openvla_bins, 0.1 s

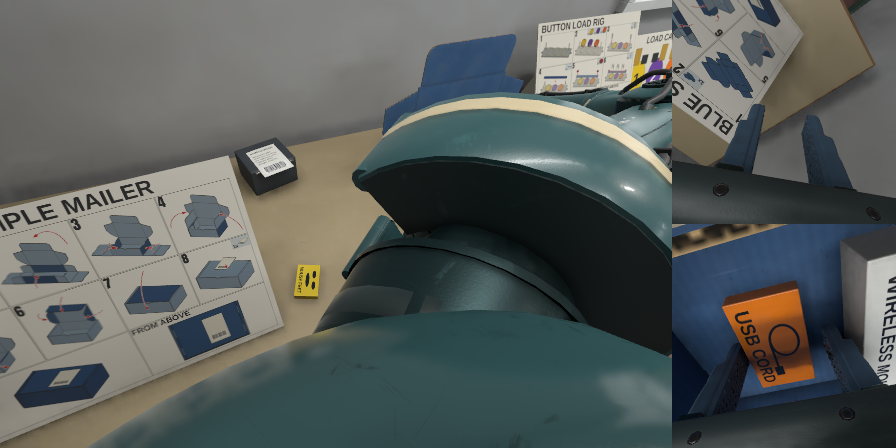R 340 -122 779, -9 50 86, -93 26 -24, 64. L -469 55 183, -11 62 78, -50 64 -58, 34. Base. Head -60 48. Camera 513, 0 -67 -74

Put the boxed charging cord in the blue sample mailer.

128 128 128 128 128 128 150 128 128 128 128 128 128 79 128 128 128 128 128
